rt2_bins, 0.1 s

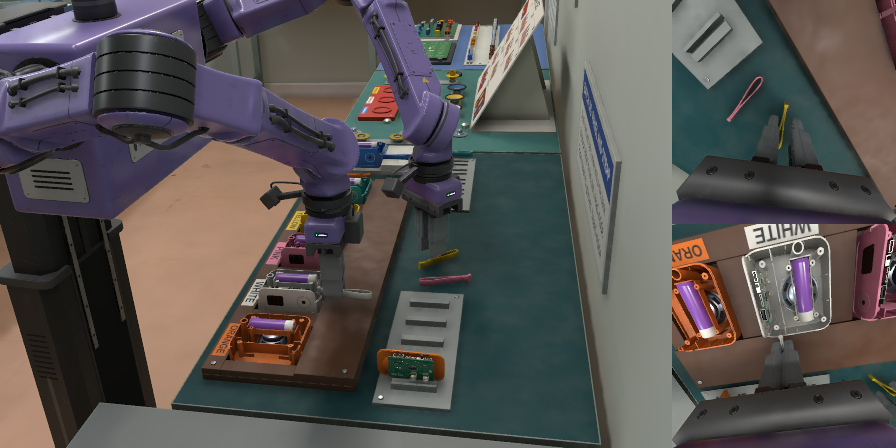R 406 -65 53, 0 0 -100, -9 100 0, 4. L 516 114 36, 0 0 -100, -76 65 0, 18. Base. Camera 723 -953 618, -29 85 -44, 95 30 -6

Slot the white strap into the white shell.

0 128 128 127 128 128 128 255 128 128 128 128 128 128 206 128 128 128
